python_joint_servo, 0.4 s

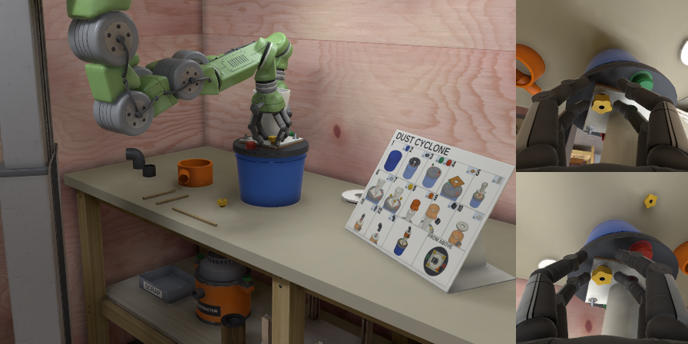R joints -35 14 84 6 40 -113 -69, 534 133 210, 13 16 -98, -78 63 0, 36, tips 18 -27 147, 18 25 146, -18 26 147, -18 -25 147. L joints 16 27 64 14 72 -153 -168, 576 313 209, -13 -16 -98, 78 -63 0, 37, tips 18 27 147, 18 -25 147, -18 -26 146, -18 25 146. Torso joints 715. Base. Camera 109 -1577 594, 21 94 -27, 98 -22 0
right.servo_j([-0.605, 0.245, 1.467, 0.108, 0.703, -1.968, -1.202])
right.gripper.move(0.036)
right.move_thumb(0.018, -0.027, 0.147)
right.move_index(0.018, 0.025, 0.146)
right.move_middle(-0.018, 0.026, 0.147)
right.move_ring(-0.018, -0.025, 0.147)
left.servo_j([0.284, 0.472, 1.121, 0.247, 1.256, -2.676, -2.932])
left.gripper.move(0.037)
left.move_thumb(0.018, 0.027, 0.147)
left.move_index(0.018, -0.025, 0.147)
left.move_middle(-0.018, -0.026, 0.146)
left.move_ring(-0.018, 0.025, 0.146)
torso.move(0.715)
base.move(0.000, 0.000, 0.000)

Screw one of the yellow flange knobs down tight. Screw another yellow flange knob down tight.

right.servo_j([-0.593, 0.260, 1.433, 0.143, 0.743, -2.006, -1.279])
right.gripper.move(0.041)
right.move_thumb(0.018, -0.030, 0.146)
right.move_index(0.018, 0.030, 0.146)
right.move_middle(-0.018, 0.029, 0.147)
right.move_ring(-0.018, -0.030, 0.147)
left.servo_j([0.295, 0.442, 1.180, 0.222, 1.243, -2.640, -2.879])
left.gripper.move(0.042)
left.move_thumb(0.018, 0.030, 0.147)
left.move_index(0.018, -0.030, 0.147)
left.move_middle(-0.018, -0.030, 0.147)
left.move_ring(-0.018, 0.030, 0.147)
torso.move(0.711)
